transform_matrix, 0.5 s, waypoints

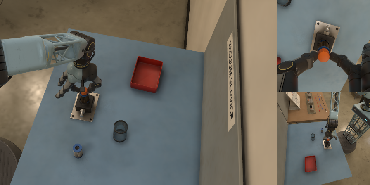R 663 99 963, 0 0 -100, -100 8 0, 24, tips 0 -25 176, 30 103 173, 0 22 178, -30 99 175. Camera 675 -633 2078, 16 52 -84, 98 -15 10
matrix: -0.081 -0.997 0.000 0.663 -0.997 0.081 0.002 0.099 -0.002 0.000 -1.000 0.963; gripper: 0.024; thumb: 0.000 -0.025 0.176; index: 0.030 0.103 0.173; middle: 0.000 0.022 0.178; ring: -0.030 0.099 0.175

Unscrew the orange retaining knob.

matrix: 0.483 -0.876 0.004 0.663 -0.876 -0.483 0.002 0.097 0.001 -0.005 -1.000 0.964; gripper: 0.026; thumb: 0.000 -0.026 0.176; index: 0.030 0.104 0.173; middle: 0.000 0.023 0.178
